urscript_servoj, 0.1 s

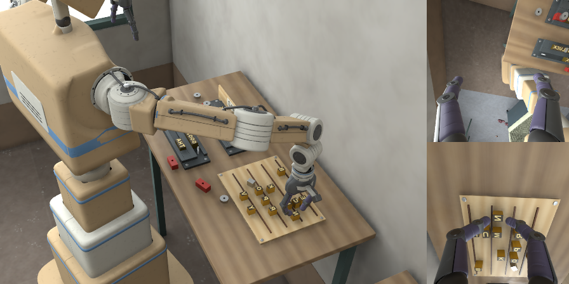R joints 92 58 -123 68 -60 12 -62, 384 -536 44, 0 0 -100, -97 25 0, 27, tips 0 -22 146, 0 22 147. L joints 136 41 -123 118 -73 29 -109, 346 298 276, 0 0 -100, 0 -100 0, 126, tips 0 75 146, 0 -74 147. Torso joints 547. Base. Camera -432 -1168 1239, 46 57 -68, 78 -63 0
servoj([1.6025, 1.0037, -2.1491, 1.1815, -1.0453, 0.2128, -1.0809]) # right
rq_move(200) # right
set_thumb([0.000, -0.022, 0.146]) # right
set_index([0.000, 0.022, 0.147]) # right
servoj([2.3723, 0.7069, -2.1497, 2.0508, -1.2828, 0.4985, -1.8972]) # left
rq_move(0) # left
set_thumb([0.000, 0.075, 0.146]) # left
set_index([0.000, -0.074, 0.147]) # left
set_torso([0.547])
set_base([0.000, 0.000, 0.0000])

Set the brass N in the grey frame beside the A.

servoj([1.6025, 1.0005, -2.1471, 1.1845, -1.0466, 0.2104, -1.0751]) # right
set_base([0.000, 0.000, -0.0002])
